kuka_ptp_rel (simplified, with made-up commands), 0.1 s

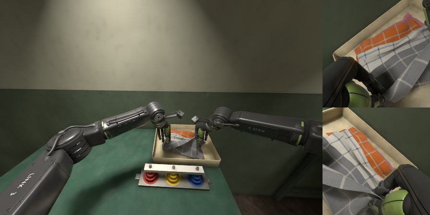R joints 107 43 -111 93 -96 55 -132, 570 -181 884, -12 8 -99, 98 13 -11, 0, tips 16 46 123, 23 52 126, 8 51 126, -12 47 122, -27 49 109. L joints 88 17 -80 79 70 -77 57, 561 -16 893, -22 -14 -97, -97 16 20, 0, tips 15 -41 124, 22 -51 126, 8 -51 126, -12 -47 122, -27 -49 110. Torso joints 308. Base. Camera 116 2 1308, 90 4 -44, 4 -100 0

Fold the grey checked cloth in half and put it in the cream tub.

R: PTP_REL {A1 0.73, A2 0.73, A3 -0.36, A4 1.72, A5 -0.93, A6 -0.25, A7 1.10}
L: PTP_REL {A1 0.13, A2 0.61, A3 -0.03, A4 2.29, A5 -0.25, A6 -0.77, A7 1.58}
